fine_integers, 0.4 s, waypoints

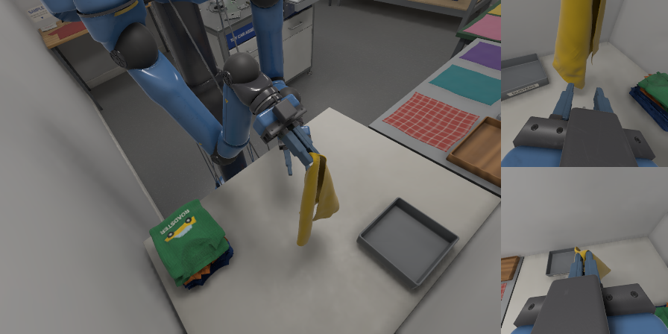R 550 -91 414, 86 0 -50, 0 -100 1, 8. L 454 -25 216, 72 -52 -46, -60 -80 -4, 40. Base. Camera 760 -329 796, -56 28 -78, 61 77 -16
54969,-9104,41418,27220,109,15621,779,45434,-2534,21646,23217,-8034,14352,4011,0,0,0

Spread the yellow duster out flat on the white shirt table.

54959,-9104,41426,27228,100,15632,636,45584,-4407,22048,22885,-7250,14650,4010,14,9,1
